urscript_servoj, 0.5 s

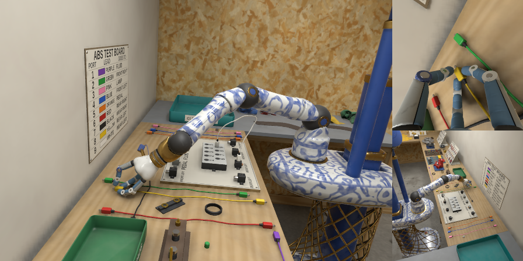R joints -14 70 34 58 -95 36 -97, 776 321 19, 74 7 -67, -66 -6 -75, 19, tips 0 -17 146, 15 9 147, -15 9 146. Torso joints 521. Base. Camera 524 1164 516, 2 -95 -31, -100 -5 8
servoj([-0.2486, 1.2231, 0.5957, 1.0187, -1.6549, 0.6325, -1.6949])
rq_move(221)
set_thumb([0.000, -0.017, 0.146])
set_index([0.015, 0.009, 0.147])
set_middle([-0.015, 0.009, 0.146])
set_torso([0.521])
set_base([0.000, 0.000, 0.0000])

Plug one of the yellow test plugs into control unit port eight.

rq_move(242)
set_thumb([0.000, -0.011, 0.144])
set_index([0.008, 0.005, 0.144])
set_middle([-0.009, 0.005, 0.144])
set_base([0.000, 0.000, 0.0004])
